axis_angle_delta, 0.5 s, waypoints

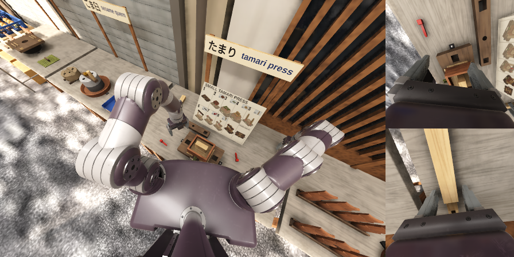R 379 -565 27, -8 4 -100, 42 91 0, 58. L 362 137 182, -1 0 -100, 58 -81 0, 94. Base. Camera 7 6 866, 48 6 -88, 13 -99 0

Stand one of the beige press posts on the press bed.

right position: 0.0 0.0 -0.6; rotation: -0.65 -0.76 0.00 1.0; gripper: 1.8
left position: 0.0 0.0 0.0; rotation: 0.93 0.01 0.37 0.3
base: 0.1 0.0 0.0
